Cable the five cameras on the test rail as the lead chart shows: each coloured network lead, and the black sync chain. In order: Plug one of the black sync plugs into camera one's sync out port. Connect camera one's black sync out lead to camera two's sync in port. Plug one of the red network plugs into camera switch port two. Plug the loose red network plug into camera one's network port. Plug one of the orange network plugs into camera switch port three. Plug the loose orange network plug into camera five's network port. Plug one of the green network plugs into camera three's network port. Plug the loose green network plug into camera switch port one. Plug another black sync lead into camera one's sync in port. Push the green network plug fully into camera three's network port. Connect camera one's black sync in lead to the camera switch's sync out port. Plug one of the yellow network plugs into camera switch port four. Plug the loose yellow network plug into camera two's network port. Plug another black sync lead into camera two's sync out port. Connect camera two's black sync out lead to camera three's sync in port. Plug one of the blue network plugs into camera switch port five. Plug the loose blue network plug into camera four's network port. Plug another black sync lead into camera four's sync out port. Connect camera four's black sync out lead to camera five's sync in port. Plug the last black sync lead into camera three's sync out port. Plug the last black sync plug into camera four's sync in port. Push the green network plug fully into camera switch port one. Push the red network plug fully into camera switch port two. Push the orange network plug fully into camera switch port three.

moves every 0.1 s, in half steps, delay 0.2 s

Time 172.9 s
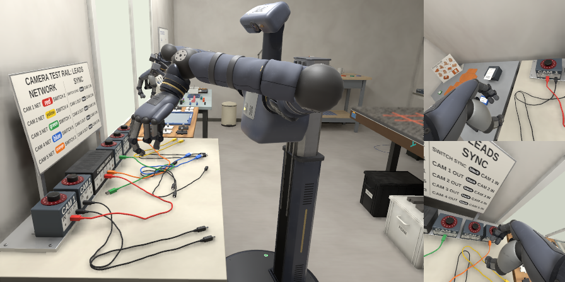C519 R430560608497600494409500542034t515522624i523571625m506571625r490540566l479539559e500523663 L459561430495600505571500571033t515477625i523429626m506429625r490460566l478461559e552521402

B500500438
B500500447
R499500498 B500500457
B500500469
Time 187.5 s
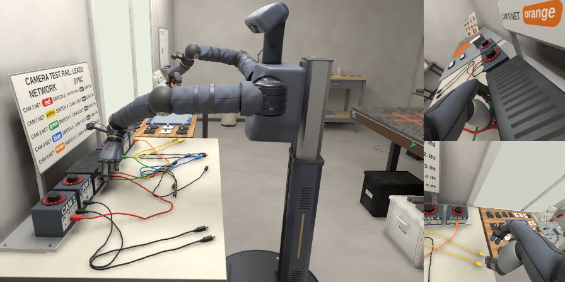C519 R455560642495600495425499566034t515522624i523571625m506571625r490540566l479539559e540523677 L403622514489599496497504600008t510463623i524441625m507440625r490457556l478458551e462546493

L480504509501502502500
L481504510501496502500
L479502511503496501500
L480500509503500501500
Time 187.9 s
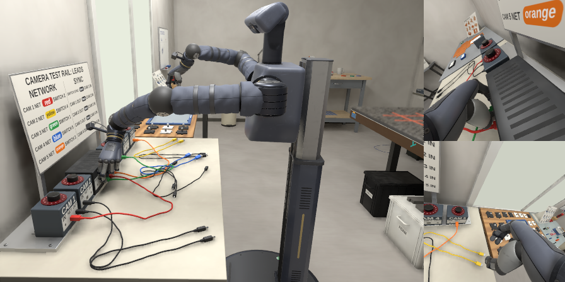C519 R455560642495600495425499566034t515522624i523571625m506571625r490540566l479539559e540523677 L403622514489599495496505600008t510463623i524441625m510440625r490457556l478458551e462546493

L480500504
L480502502
L480504502
R491504500 L480506504501502502500
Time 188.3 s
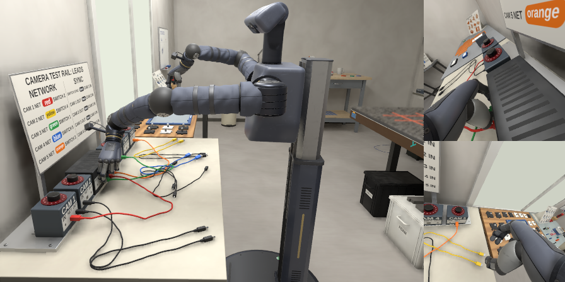C519 R455560642495600495425499566034t515522624i523571625m506571625r490540566l479539559e540523677 L403622514489599495493504600008t510463623i524441625m510440625r490457556l478458551e462546494

L480506506
L480504509
hold
L481502508
